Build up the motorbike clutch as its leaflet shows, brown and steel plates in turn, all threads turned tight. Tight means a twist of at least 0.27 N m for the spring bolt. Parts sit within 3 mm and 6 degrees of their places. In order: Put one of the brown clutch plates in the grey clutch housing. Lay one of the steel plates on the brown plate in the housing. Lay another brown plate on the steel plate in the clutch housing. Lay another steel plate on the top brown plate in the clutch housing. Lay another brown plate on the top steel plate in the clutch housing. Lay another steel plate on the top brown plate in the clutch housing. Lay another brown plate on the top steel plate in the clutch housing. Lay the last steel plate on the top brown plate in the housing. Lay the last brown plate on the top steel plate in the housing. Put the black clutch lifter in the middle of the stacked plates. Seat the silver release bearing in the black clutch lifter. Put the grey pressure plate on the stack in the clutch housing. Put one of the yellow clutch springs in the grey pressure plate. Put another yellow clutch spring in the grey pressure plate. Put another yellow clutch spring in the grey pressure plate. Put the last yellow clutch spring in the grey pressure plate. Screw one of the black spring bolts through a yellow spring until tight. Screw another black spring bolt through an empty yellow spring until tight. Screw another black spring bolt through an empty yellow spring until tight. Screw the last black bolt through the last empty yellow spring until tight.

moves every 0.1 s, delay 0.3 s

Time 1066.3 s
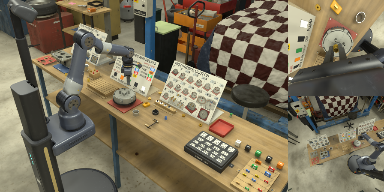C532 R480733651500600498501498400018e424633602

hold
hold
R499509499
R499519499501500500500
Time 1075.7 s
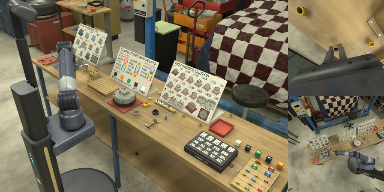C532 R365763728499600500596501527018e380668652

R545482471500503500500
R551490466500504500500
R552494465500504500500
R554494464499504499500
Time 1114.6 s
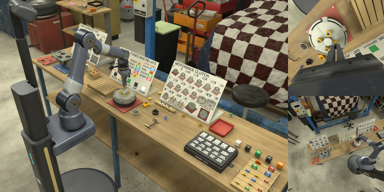C532 R472741658501600499455501589008e423635607

R500504499
R500504499
R500504499
R500503499
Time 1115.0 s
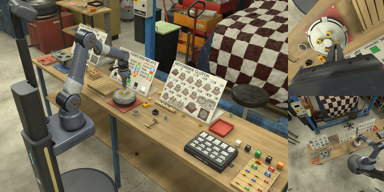C532 R472743658501600499455501589008e424635607

hold
hold
R500502498500523501500
R500502498500545501500
R500503499500553500500
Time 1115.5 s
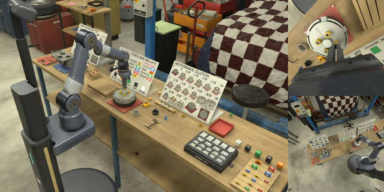C532 R472745658501600500455501589008e425636608

R500503499500554500500
R500503499500553500500
R500503499500554500500
R500503499500553500500
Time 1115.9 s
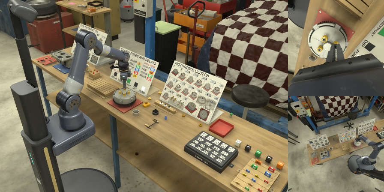C532 R472745658501600500507500600008e425636608

R500503500500554500500
R500503500501554500500
R500503500501553500500
R501503500501553500500
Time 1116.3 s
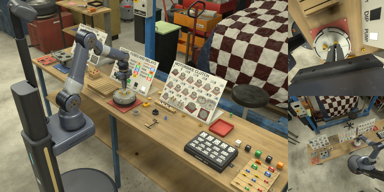C532 R472745658501600499577500564008e425636608

R501503500500554500500
R501503500501555500500
R501503500501553500500
R501503500501554500500
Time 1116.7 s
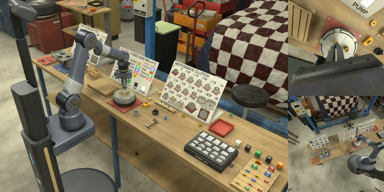C532 R472745658501600499599499489008e425636608

R502503500500554500500
R502503500500553500500
R502503499501553500500
R502503499501554500500
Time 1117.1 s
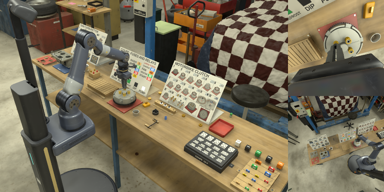C532 R472745658501600499560499420008e425636608

R502503499500554500500
R502503499500553500500
R502503499500554499500
R502503498500554500500
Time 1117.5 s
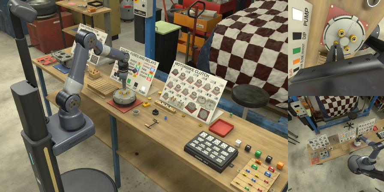C532 R472745658500600500483500402008e425636608

R502503498500553500500
R501503498499553500500
R501503498499553500500
R501503498500554500500
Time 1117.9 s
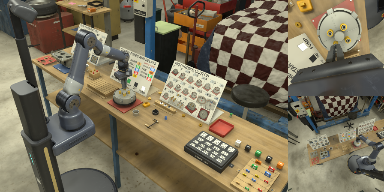C532 R472745658500600500417500445008e425636608

R501503498500550500519
R501502498499532500500
R500502499500510500500
R499500500500480500500
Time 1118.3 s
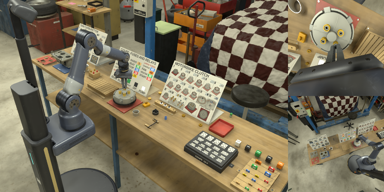C532 R472745658500600500403500522008e425636608

R500499499500457500500
R500499499500448499500
R500499499500446499500
R499499499500445500500
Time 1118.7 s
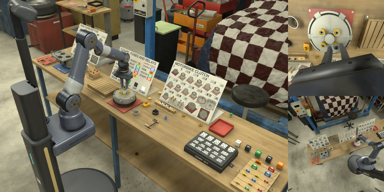C532 R472746658500600499407500536027e425636608

R500500499500445500500
R500500499500446500500
R500500499500446500500
R500500499500445500500
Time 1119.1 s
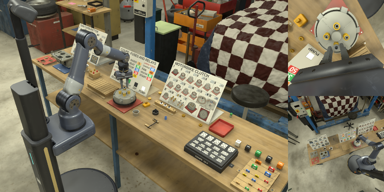C532 R472745658501600499410500457027e425636608

R500500499500446500500
R500500499500446500500
R500500500500446500500
R500501500500446499500
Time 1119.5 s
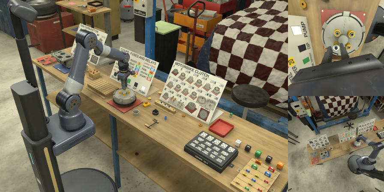C532 R472746658501600500471500404027e425636608

R499501499500446499500
R499500499499446500500
R500500499499446500500
R500500499500446500500
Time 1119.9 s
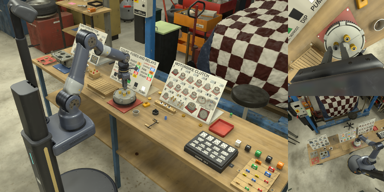C532 R472746658501600500551500414027e425636608

R500500499500446500500
R500500499500446500500
R500500499500445500500
R500500499500447499500
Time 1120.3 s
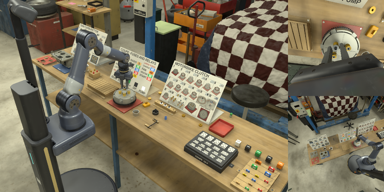C532 R472746658500600499598500479027e425636609

R500500499500446499500
R499499499500446500500
R499499499500446500500
R500500499500446500500
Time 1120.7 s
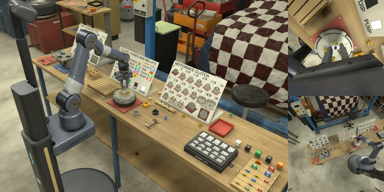C532 R472746658501600499582500558027e425636609

R500500499500446500500
R500500500500446500500
R500499500500449500473
R500499499500468500500
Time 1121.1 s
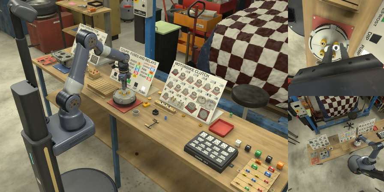C532 R472746658501600500513500599027e425636609

R500499499500487499500
hold
R500499498500500500500
hold
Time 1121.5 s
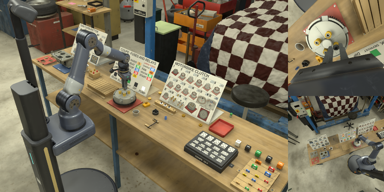C532 R472746658500600499447500585020e426636609

hold
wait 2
R500500498500523500500
R500500498500546500500
R500500498500554500500
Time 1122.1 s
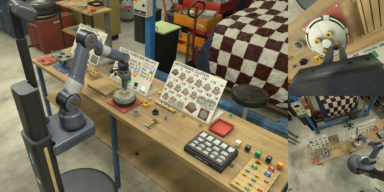C532 R472746658501600500445501583019e425636609

R500500499500555500500
R500500499500554500500
R500500499500554500500
R500500499501553500500
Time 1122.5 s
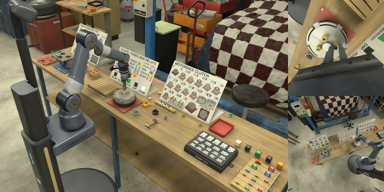C532 R472746658501600500497501600019e425636609

R500500499501554500500
R500500500500555500500
R500500500500555500500
R501500500501554500500
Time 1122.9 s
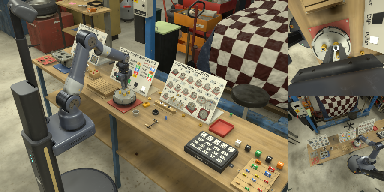C532 R472747658501600499571500570019e425636609

R501500500501553500500
R501500500501553500500
R501500500501554500500
R501500500501554500500
